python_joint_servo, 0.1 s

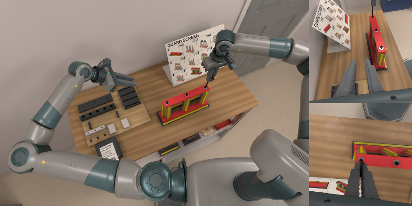R joints 102 20 -94 98 -78 89 57, 585 -35 281, -1 0 -100, -35 94 0, 5. L joints 93 84 -80 114 -58 65 -39, 523 360 353, 29 -64 -71, -91 -41 0, 22. Torso joints 791. Base. Camera 24 229 1084, 46 3 -89, 1 -100 -3
right.servo_j([1.785, 0.353, -1.638, 1.706, -1.369, 1.555, 0.992])
right.gripper.move(0.005)
left.servo_j([1.628, 1.472, -1.399, 1.993, -1.006, 1.135, -0.674])
left.gripper.move(0.022)
torso.move(0.791)
base.move(0.000, 0.000, 0.000)

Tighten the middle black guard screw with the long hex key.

right.servo_j([1.798, 0.350, -1.629, 1.699, -1.355, 1.568, 0.988])
right.gripper.move(0.000)
left.servo_j([1.628, 1.473, -1.399, 1.993, -1.006, 1.135, -0.675])
